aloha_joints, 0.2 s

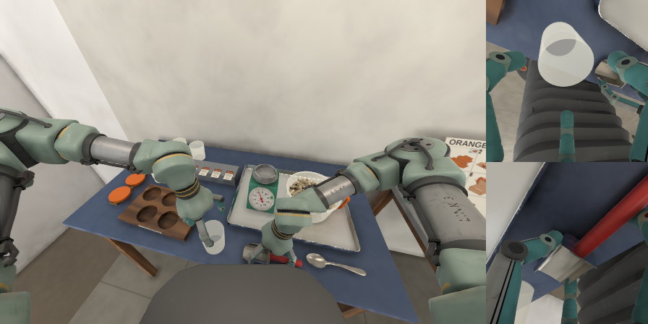R joints 91 29 -117 135 -135 75 93, 328 -82 805, 3 14 -99, -100 6 -2, 87, tips 0 -14 148, 64 38 146, -54 38 146. L joints 105 37 -109 131 -106 77 26, 358 105 915, -4 -17 -98, 73 -68 9, 96, tips 0 56 146, 49 -28 146, -48 -28 146. Torso joints 324. Base. Head 0 40. Camera 111 0 1368, 76 0 -65, 0 -100 0
[1.836, 0.649, -1.898, 2.286, -1.854, 1.340, 0.448, 0.68, 0.000, 0.056, 0.146, 0.049, -0.028, 0.146, -0.048, -0.028, 0.146, 1.595, 0.504, -2.049, 2.353, -2.352, 1.305, 1.626, 0.61, 0.000, -0.014, 0.148, 0.064, 0.038, 0.146, -0.054, 0.038, 0.146, 0.324, 0.000, 0.000, 0.000, 0.000, 0.699]

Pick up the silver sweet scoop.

[1.839, 0.650, -1.897, 2.287, -1.851, 1.341, 0.448, 0.68, 0.000, 0.056, 0.146, 0.049, -0.028, 0.146, -0.049, -0.028, 0.146, 1.713, 0.515, -2.018, 2.389, -2.219, 1.312, 1.576, 0.51, 0.000, 0.012, 0.133, 0.058, 0.020, 0.148, -0.046, 0.015, 0.147, 0.323, 0.000, 0.000, 0.000, 0.001, 0.699]
